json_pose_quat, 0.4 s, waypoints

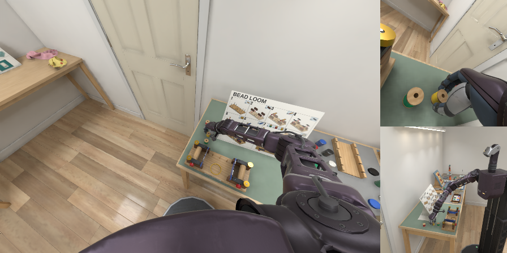R 519 -185 23, 0 0 -100, 89 45 0, 24, tips 13 20 105, 20 58 105, 5 56 106, -8 34 55, -18 33 50. Base. Head -8 55. Camera 122 -13 698, 57 -8 -82, -14 -99 0
{"arm": {"position": [0.519, -0.185, 0.023], "rotation": [0.001, -0.523, -0.853, 0.001], "gripper": 0.024, "thumb": [0.013, 0.020, 0.105], "index": [0.020, 0.058, 0.105], "middle": [0.005, 0.056, 0.106], "ring": [-0.008, 0.034, 0.055], "little": [-0.018, 0.033, 0.050]}, "base": [0.000, 0.000, 0.000], "head": [-0.141, 0.959]}

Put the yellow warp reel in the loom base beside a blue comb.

{"arm": {"position": [0.519, -0.186, 0.023], "gripper": 0.005, "thumb": [0.013, 0.024, 0.104], "index": [0.020, 0.051, 0.105], "middle": [0.005, 0.052, 0.106], "ring": [-0.009, 0.034, 0.055]}, "head": [-0.143, 0.958]}
